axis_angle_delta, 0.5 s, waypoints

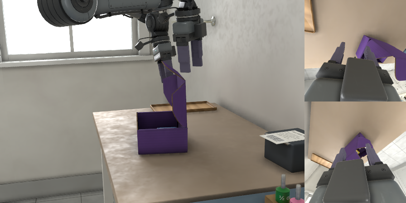R 502 -65 1060, 10 6 -99, -79 -60 -12, 63. L 558 254 975, 7 -25 -97, -11 -96 24, 62. Base. Camera 54 -996 1182, 33 92 -21, 94 -34 -3

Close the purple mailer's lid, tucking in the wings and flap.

right position: 0.5 -0.5 -0.6; rotation: 0.11 -0.39 -0.91 0.9
left position: 0.6 -0.2 0.5; rotation: 0.98 0.03 -0.20 0.2
base: 0.0 0.0 0.0
